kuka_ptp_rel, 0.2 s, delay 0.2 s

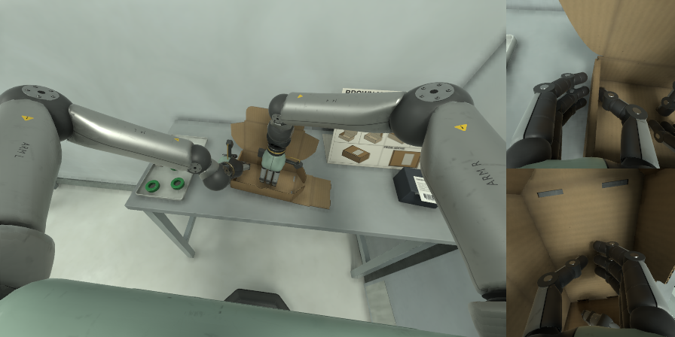R joints 95 5 -115 73 -64 14 -8, 568 -5 21, -3 6 -100, -98 20 4, 7, tips 0 -13 145, 23 12 147, 0 12 146, -23 12 146. L joints 93 35 -127 114 -26 -56 -130, 609 126 43, 77 -9 -63, -10 -99 1, 8, tips 0 16 143, 23 -14 146, 0 -10 147, -23 -13 146. Torso joints 699. Base. Camera 125 8 621, 62 7 -78, 12 -99 0

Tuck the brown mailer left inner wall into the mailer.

R: GRIP(14.7)
L: PTP_REL {A1 0.01, A2 0.02, A3 -0.04, A4 0.01, A5 0.07, A6 0.00, A7 -0.04}
L: GRIP(0.0)
